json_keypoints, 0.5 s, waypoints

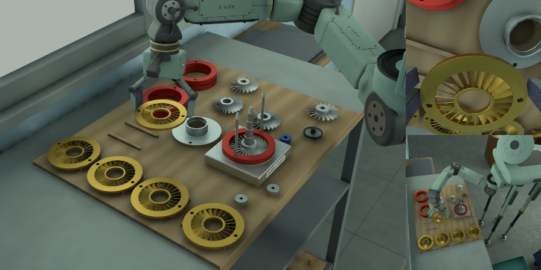R 721 123 87, -5 16 -99, -94 -34 -1, 117. Base. Camera 23 911 780, 48 -65 -59, -81 -59 -1
{"arm": {"points": [727.3, 104.1, 205.5, 785.6, 146.7, 87.7, 656.6, 100.2, 86.8]}, "base": [0.0, 0.0, 0.000]}

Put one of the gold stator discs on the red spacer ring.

{"arm": {"points": [648.4, 88.3, 280.8, 667.2, 151.2, 162.5, 595.4, 48.9, 162.7]}}
